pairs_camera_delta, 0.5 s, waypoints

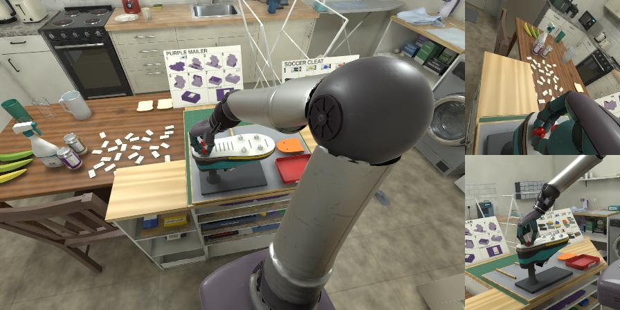R -94 -15 705, 1 65 76, -90 -32 29, 10, tips 16 34 124, 23 59 125, 6 59 125, -10 42 56, -22 42 51. Base. Camera 753, 0 -65 -76

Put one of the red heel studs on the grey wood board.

position x=+0 y=-1 z=+0 rotation rx=+0.0 ry=-45.7 rz=-51.9 grip=-10 thumb thumb_x=+0 thumb_y=+12 thumb_z=-4 index index_x=-1 index_y=-4 index_z=-1 middle middle_x=+0 middle_y=-6 middle_z=-2 ring ring_x=+0 ring_y=+1 ring_z=-1 little little_x=+1 little_y=-1 little_z=+1 | base forward=+0 left=+0 turn_left=+0.0
